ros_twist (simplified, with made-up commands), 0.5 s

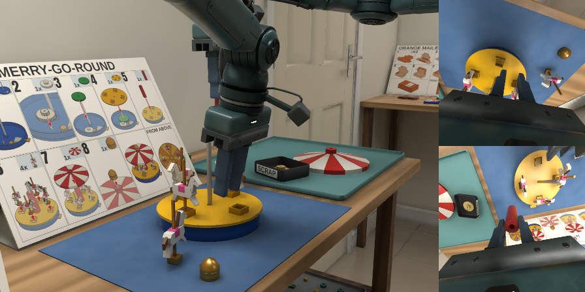R 555 -77 206, -1 0 -100, -1 100 0, 27. L 442 67 84, 19 1 -98, -4 100 0, 24. Base. Camera 56 610 293, 58 -79 -22, -81 -59 -1

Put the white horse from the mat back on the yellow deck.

right_twist: {linear: {x: -0.082, y: 0.166, z: 0.108}, angular: {x: -0.01, y: 0.00, z: -0.02}}
right_gripper: {position: 0.000}
left_twist: {linear: {x: 0.015, y: 0.172, z: 0.069}, angular: {x: -0.05, y: 0.30, z: 0.35}}
left_gripper: {position: 0.024}
cmd_vel: {linear: {x: 0.000, y: 0.000}, angular: {z: 0.000}}
